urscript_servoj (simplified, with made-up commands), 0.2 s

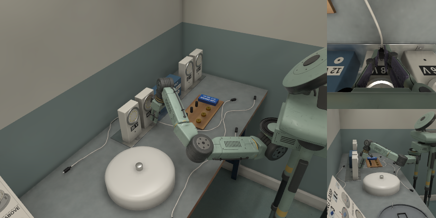R joints -49 101 71 90 -91 -95 -37, 822 21 65, 31 -3 -95, 10 99 0, 13. Torso joints 579. Base. Camera 219 994 976, 39 -70 -60, -88 -46 -4
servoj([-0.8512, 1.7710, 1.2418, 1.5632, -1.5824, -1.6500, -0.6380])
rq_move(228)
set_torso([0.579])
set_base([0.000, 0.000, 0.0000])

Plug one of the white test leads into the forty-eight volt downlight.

servoj([-0.8393, 1.7656, 1.2446, 1.5401, -1.5688, -1.6354, -0.6260])
rq_move(255)
set_base([0.000, 0.000, -0.0001])
